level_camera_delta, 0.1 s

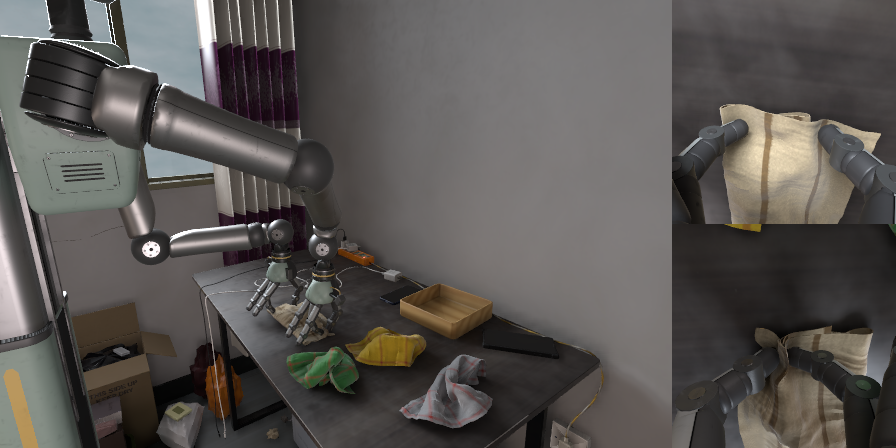R -52 508 901, -4 100 -2, -82 -5 -58, 4, tips 0 -13 143, 23 92 138, 0 9 144, -23 96 135. L -183 506 1053, -3 100 -2, 82 4 57, 55, tips 0 37 145, 23 -102 129, 0 -36 147, -23 -103 129. Base. Camera 1255, -1 23 97, 100 4 0

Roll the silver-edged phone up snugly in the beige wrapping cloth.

R503501502500500500522t500491502i500510492m500513503r500506495 L500502500499500501502t500501500i500500500m500499500r500500500 B500500500
